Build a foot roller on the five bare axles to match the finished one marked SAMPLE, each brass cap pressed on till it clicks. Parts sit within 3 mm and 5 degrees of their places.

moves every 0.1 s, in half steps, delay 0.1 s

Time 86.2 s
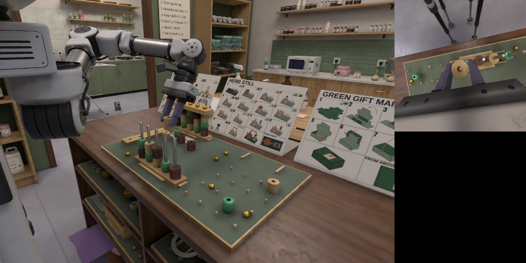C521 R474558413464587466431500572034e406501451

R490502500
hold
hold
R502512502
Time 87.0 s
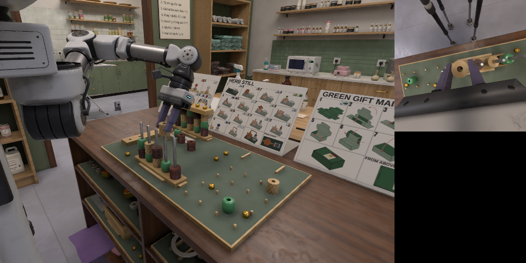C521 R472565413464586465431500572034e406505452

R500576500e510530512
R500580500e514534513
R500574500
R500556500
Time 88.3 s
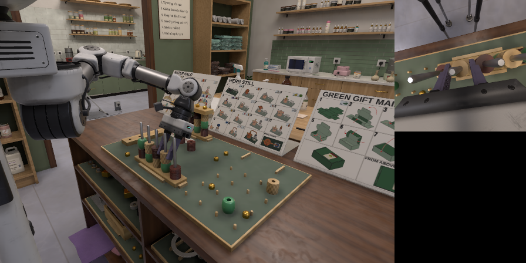C521 R472586413463586465432500573039e409515456

R525472521
R535466521
R542470512
R553484476500504500500e560490502
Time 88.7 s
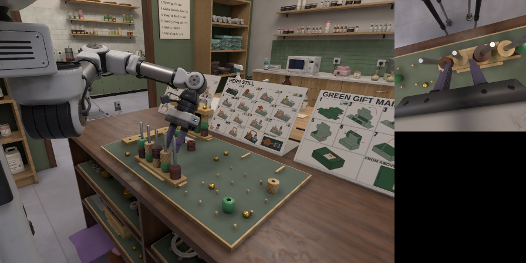C521 R479580417463586465432500573039e414513456

R560502442502506500517e584496501
R565512425502508500500e596506500
R567516421500508500500e598512496
R569518421498508498500e603514488
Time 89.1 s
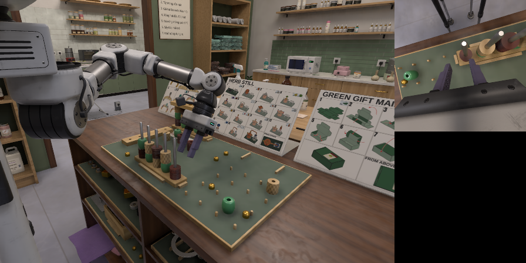C521 R493581403461586468436499577044e434514456

R569518421498508498500e601514482
R567518421500508500500
R567520421500508500500
R567520423500508498500
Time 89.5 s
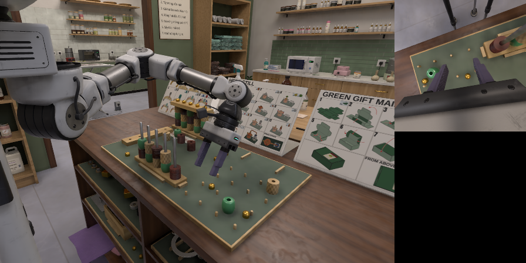C521 R508585385459586470441499581056e457518450

R563518426500508498500
R548514442500506498500e568508463
R534508459
R519502481500502500500
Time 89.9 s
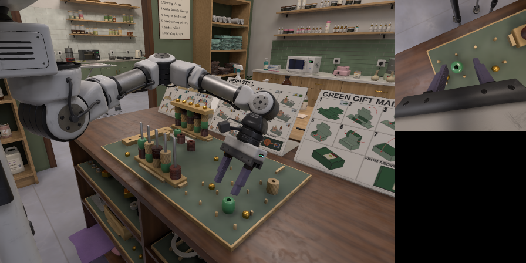C521 R519588372458587473444500583056e472520442

hold
hold
hold
hold
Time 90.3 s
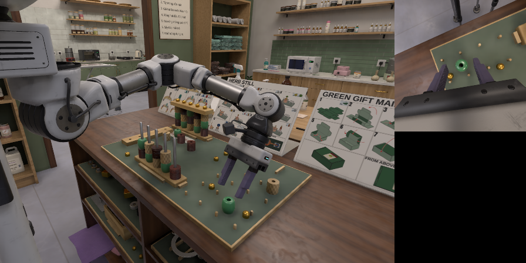C521 R520588372458586473445499584056e473521442

R494520496
R490538492
R492548494
R496546496500500498466
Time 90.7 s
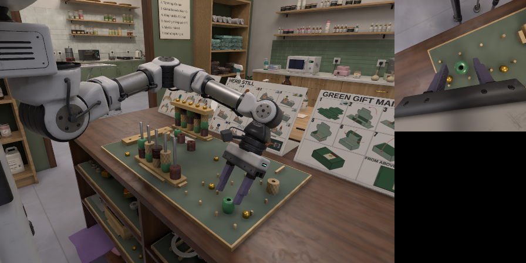C521 R518595371458586473445499584056e474524442

R498534500
R500518500
hold
R500502500
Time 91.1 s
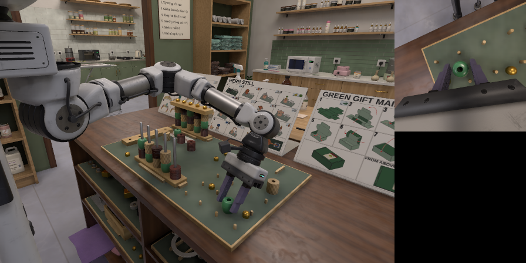C521 R518600371458587473445500584035e474527442

hold
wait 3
R500478500
R496454504
R477432519500496500500e463456517
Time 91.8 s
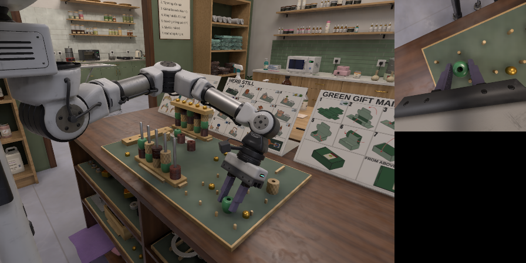C521 R518597371458587473445500584034e473524442

R458420536498494502500e439448528
R448416548498492500500
R444420552500492500500
R440424554500492502500
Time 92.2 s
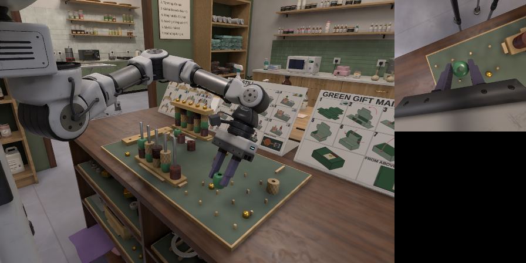C521 R509580379461587470441501581034e457513449

R438428554500492502500
R436432557500492502500e403464516
R434436559500492502500e400466510
R429446561500492502500e394476508
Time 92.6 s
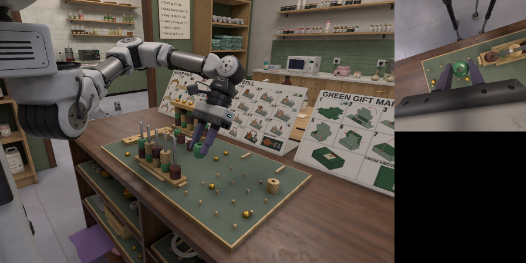C521 R495565391462587468436500577034e436506453

R429458561500492502500e396488504
R442478552500492502500e416496501
R458496538e440504502
R479502521500498500500
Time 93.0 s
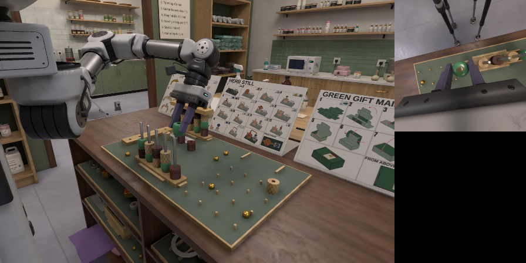C521 R482558402464587466431500573034e417505453

hold
R500500500
hold
R500502500
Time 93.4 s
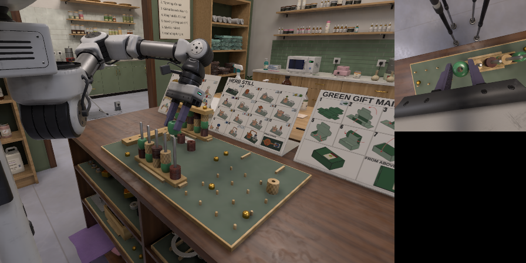C521 R480558404464587466431500573034e416505453

R500512500
R500522502
R502532502
R502540500
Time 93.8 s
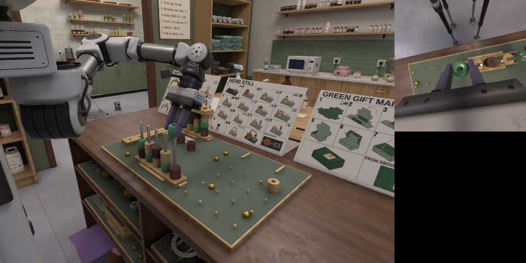C521 R480563404464587466431500573034e416507454

R500558500e508526508
R500576500e506530510
R500580500e510534510
R500574500500500500500e508536510
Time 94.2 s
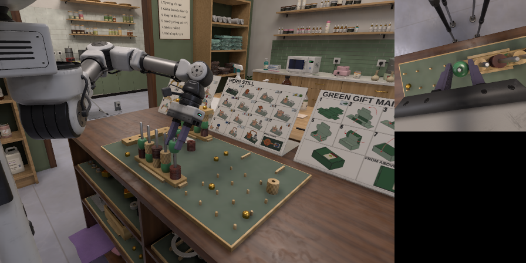C521 R480578404464587466431500573034e418514456

R500556500e508526506
R500536500500500500510
R500516500500500500505
hold
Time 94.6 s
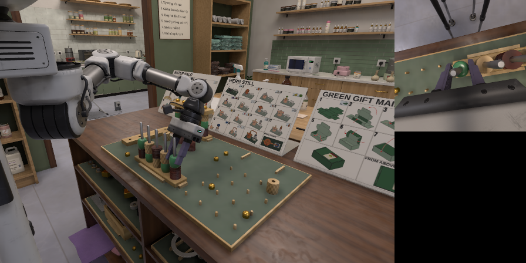C521 R480586404463586465431500573034e419518458

hold
hold
hold
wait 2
R510488510
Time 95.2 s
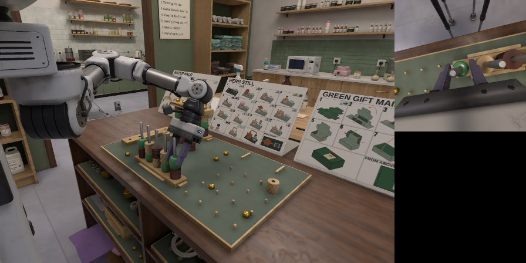C521 R480586404463586465431500573039e419518458

R521474523
R527466537
R524468549502498498500
R503484568504494496500
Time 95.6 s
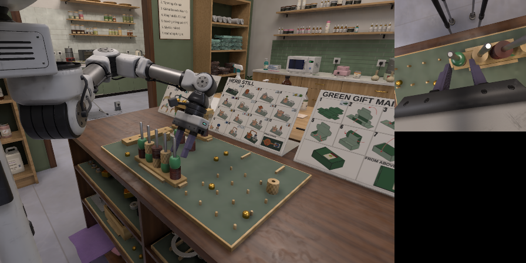C521 R485580412464587465431500572039e420516457

R483504585506490494517e448496496
R472514595506488494500e442496494
R472514599508488494500e442502494
R472512599508488494500e448508494
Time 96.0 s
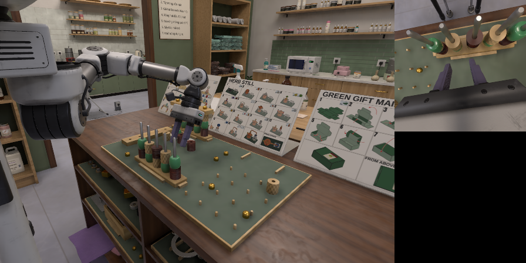C521 R481582431471590467425500566039e408516456

R470514599508488494500e452506492
R470514599508488494500
R472512599508488496500
R472512597508488496500
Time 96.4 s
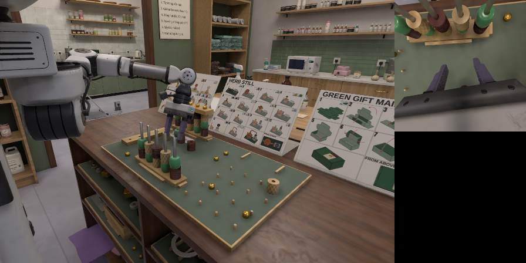C521 R475584453478592469419500559056e400518455

R472514597508488494500
R472514599508488494500
R472514599510488496500
R472512595510488496500
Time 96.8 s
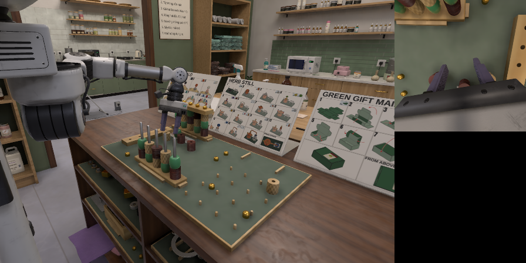C521 R469587474484595473414500551056e396521454

R474512591508488496500
R479510573506490496500
R486506547506494498500
R493502524
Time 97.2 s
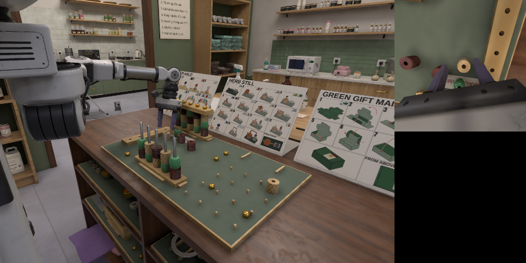C521 R464589490488596476411500545056e396523455

hold
hold
hold
R502518496
